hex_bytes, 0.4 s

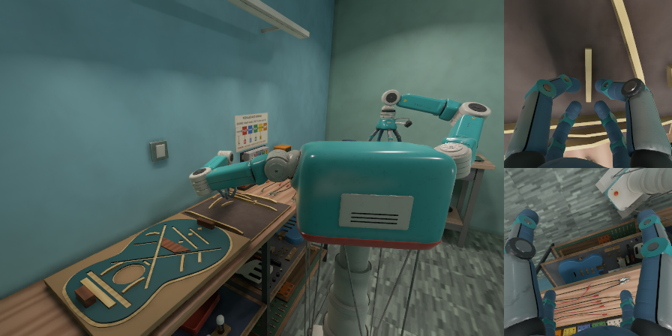R 610 210 1063, 0 100 0, -99 0 14, 126, tips 0 -73 123, 72 0 123, 0 72 123, -72 0 123. L -140 491 1163, 1 100 0, -100 1 3, 27, tips 0 20 123, 20 0 123, 0 -20 123, -20 0 123. Base. Camera 556, 0 28 96, 100 2 0

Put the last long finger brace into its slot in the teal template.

8008008008008008000008008008008008008008008008008008008007FA80D9387F6809800CBE8007E78007E28008068008198008168007FF800800800
